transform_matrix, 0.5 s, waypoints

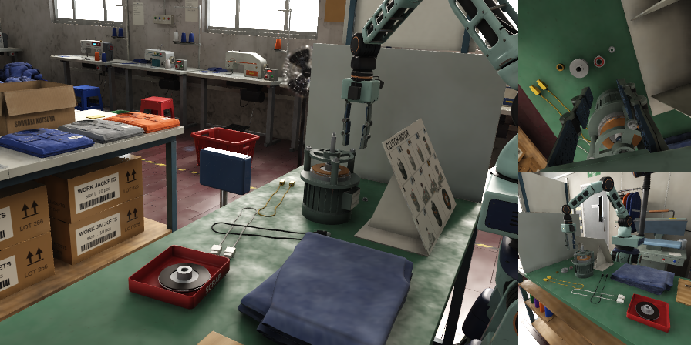R 495 -256 203, -1 0 -100, -99 11 1, 46. Base. Camera 64 1067 520, 48 -82 -31, -86 -51 5
matrix: -0.106 -0.994 -0.006 0.495 -0.994 0.106 0.001 -0.256 0.000 0.006 -1.000 0.203; gripper: 0.046
base: 0.000 0.000 0.000

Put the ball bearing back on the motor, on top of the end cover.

matrix: 0.474 -0.880 -0.002 0.499 -0.880 -0.474 0.003 -0.266 -0.004 0.000 -1.000 0.150
